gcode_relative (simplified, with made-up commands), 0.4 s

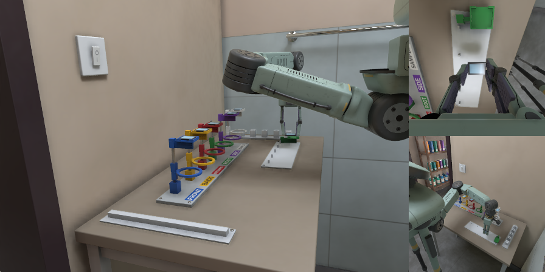R 500 -279 78, -1 1 -100, -99 -16 0, 37. Base. Camera 313 834 324, 42 -88 -22, -90 -42 -5

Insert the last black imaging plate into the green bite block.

G91 G1 X4.2 Y-75.5 Z-6.5 A0.0 B0.0 C0.0 S34.0
